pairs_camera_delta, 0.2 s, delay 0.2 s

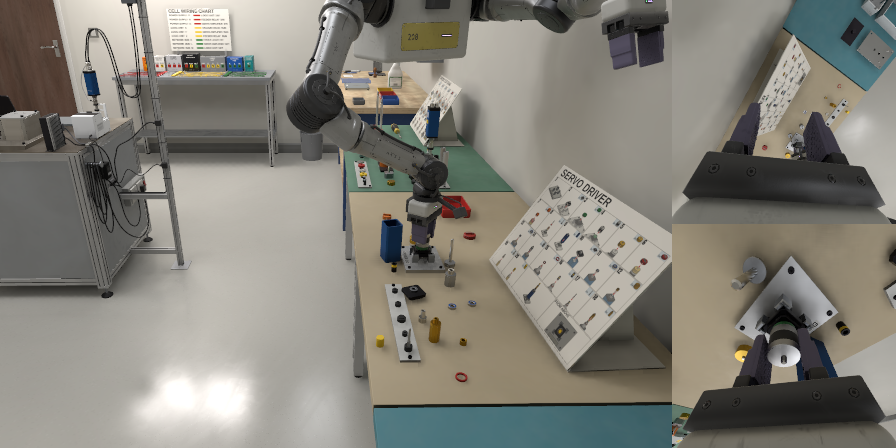R 225 28 1254, -1 91 42, -58 34 -74, 34. L 522 -286 838, 15 98 10, -92 18 -35, 55. Base. Camera 633, 0 -91 -42

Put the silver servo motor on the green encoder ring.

R: position x=+0 y=+0 z=+1 rotation rx=+0.2 ry=+0.0 rz=-0.1 grip=+13 | L: position x=+0 y=+0 z=+0 | base forward=+0 left=+0 turn_left=+0.0
